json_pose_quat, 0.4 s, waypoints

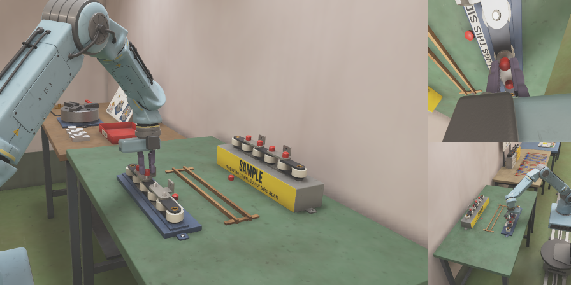R 506 318 84, 0 -14 -99, -100 2 0, 17. Base. Camera 138 -622 454, 50 82 -28, 86 -50 5
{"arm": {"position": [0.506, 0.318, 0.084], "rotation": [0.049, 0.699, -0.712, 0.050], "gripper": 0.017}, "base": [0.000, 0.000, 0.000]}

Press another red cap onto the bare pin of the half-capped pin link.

{"arm": {"position": [0.506, 0.319, 0.073], "gripper": 0.000}}
